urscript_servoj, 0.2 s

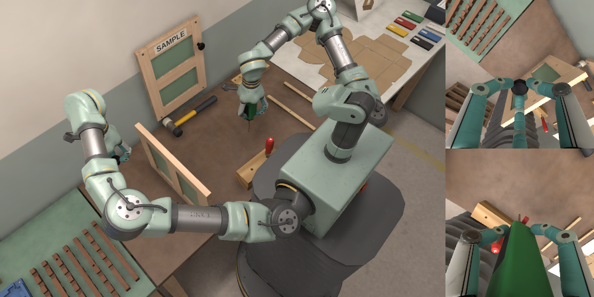R joints 114 31 -106 121 -101 92 -35, 399 -107 254, -1 0 -100, 5 -100 0, 42, tips 0 -28 145, 25 15 146, -26 15 146. L joints 128 49 -114 79 -111 124 -33, 517 378 389, 0 0 -100, 96 -29 0, 25, tips 0 21 146, 17 -10 146, -18 -11 146. Torso joints 396. Base. Camera -80 518 1233, 38 -38 -84, -74 -68 -3
servoj([1.9864, 0.5409, -1.8437, 2.1097, -1.7666, 1.6129, -0.6101]) # right
rq_move(179) # right
set_thumb([0.000, -0.028, 0.145]) # right
set_index([0.025, 0.015, 0.146]) # right
set_middle([-0.026, 0.015, 0.146]) # right
servoj([2.2257, 0.8495, -1.9875, 1.3772, -1.9416, 2.1618, -0.5724]) # left
rq_move(209) # left
set_thumb([0.000, 0.021, 0.146]) # left
set_index([0.017, -0.010, 0.146]) # left
set_middle([-0.018, -0.011, 0.146]) # left
set_torso([0.396])
set_base([0.000, 0.000, 0.0000])

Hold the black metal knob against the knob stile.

servoj([1.9877, 0.5325, -1.8403, 2.1066, -1.7643, 1.6150, -0.6058]) # right
rq_move(206) # right
set_thumb([0.000, -0.011, 0.138]) # right
set_index([-0.004, 0.005, 0.130]) # right
set_middle([0.005, 0.001, 0.130]) # right
servoj([2.2261, 0.8549, -1.9903, 1.3744, -1.9425, 2.1611, -0.5798]) # left
rq_move(237) # left
set_thumb([0.000, 0.008, 0.141]) # left
set_index([0.003, -0.001, 0.138]) # left
set_middle([-0.003, -0.001, 0.138]) # left
set_base([0.000, 0.000, -0.0008])
